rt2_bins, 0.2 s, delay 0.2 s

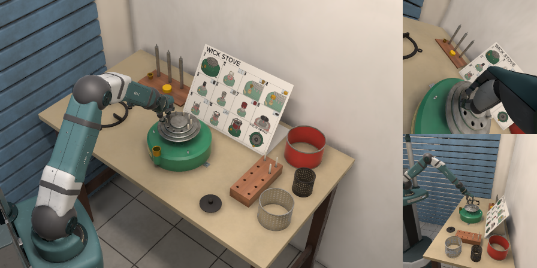R 579 381 162, 5 4 -100, 82 57 6, 9, tips 16 30 124, 15 62 125, 7 44 69. Base. Camera -6 -870 1427, 36 61 -70, 86 -51 0

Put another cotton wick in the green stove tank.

0 130 126 140 128 128 127 234 128 129 128 128 127 129 128 128 129 128 128 128
